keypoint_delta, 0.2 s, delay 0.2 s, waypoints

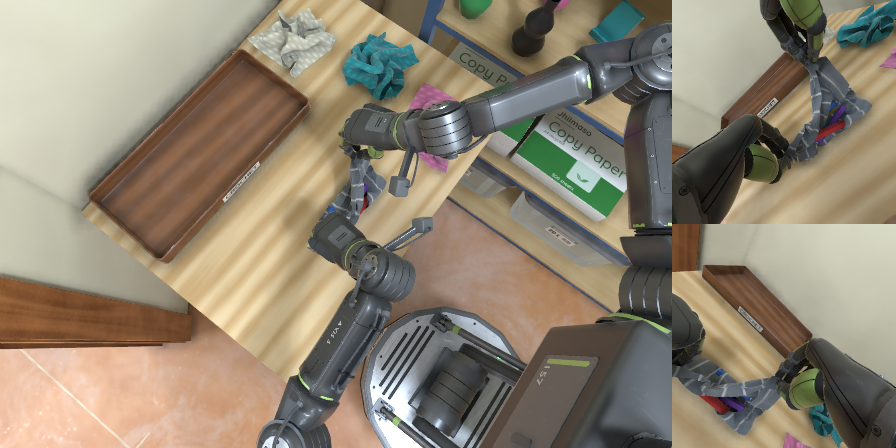R 49 782 338, -7 100 3, -88 -7 46, 0, tips 16 43 121, 21 56 124, 4 56 123, -13 54 121, -27 56 109. L 13 841 187, -3 100 3, 66 4 -75, 0, tips 16 -43 122, 21 -57 125, 4 -54 124, -12 -52 122, -27 -54 109. Base. Camera 933, 1 97 25, 100 -1 0

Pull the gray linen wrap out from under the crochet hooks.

R501497509501500499501500499t500504499i500496498m500500500r500501500l500500500 L482478504499500500499500500t501492497i499506497m500501499r500499500l500500500 B500499500
